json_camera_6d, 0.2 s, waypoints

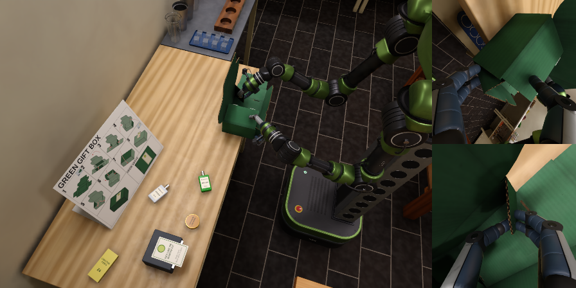R 119 -235 1526, -42 37 83, 75 -38 54, 0, tips 0 8 139, 12 24 146, -12 26 147. L 179 -75 1399, -36 -22 91, -40 -84 -36, 82, tips 0 52 145, 12 -48 147, -12 -47 146. Base. Camera 2089, 3 -52 -85
{"right": {"position": [0.119, -0.235, 1.526], "rotation": [-0.512, -0.850, 0.121, 0.752, -0.376, 0.542], "gripper": 0.000, "thumb": [0.000, 0.008, 0.139], "index": [0.012, 0.024, 0.146], "middle": [-0.012, 0.026, 0.147]}, "left": {"position": [0.179, -0.075, 1.399], "rotation": [-0.841, 0.496, -0.217, -0.403, -0.841, -0.362], "gripper": 0.082, "thumb": [0.000, 0.052, 0.145], "index": [0.012, -0.048, 0.147], "middle": [-0.012, -0.047, 0.146]}, "base": [0.000, 0.000, 0.000]}

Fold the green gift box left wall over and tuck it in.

{"right": {"position": [0.119, -0.235, 1.527], "rotation": [-0.510, -0.850, 0.129, 0.751, -0.367, 0.549], "gripper": 0.000, "thumb": [0.000, 0.027, 0.124], "index": [0.012, 0.013, 0.144], "middle": [-0.012, 0.004, 0.140]}, "left": {"position": [0.177, -0.080, 1.401], "rotation": [-0.859, 0.405, -0.314, -0.301, -0.895, -0.329], "gripper": 0.072, "thumb": [0.000, 0.041, 0.145], "index": [0.012, -0.042, 0.147], "middle": [-0.012, -0.040, 0.146]}, "base": [0.000, 0.000, 0.000]}
